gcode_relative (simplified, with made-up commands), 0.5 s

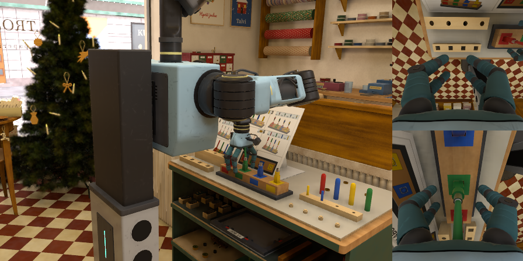R 403 63 60, 1 -2 -100, -100 0 -1, 73, tips 19 -45 131, 19 44 131, -19 44 131, -19 -44 131. L 369 282 195, 0 -1 -100, 0 -100 1, 30, tips 18 23 131, 19 -23 131, -19 -23 131, -19 23 131. Base. Camera -482 -802 481, 60 77 -23, 79 -61 1

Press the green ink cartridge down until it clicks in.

T1 G91 G1 X2.0 Y-1.7 Z-0.1 A0.0 B0.0 C0.0 S73.4
T2 G91 G1 X0.5 Y0.0 Z-0.2 A0.0 B0.0 C0.0 S30.0
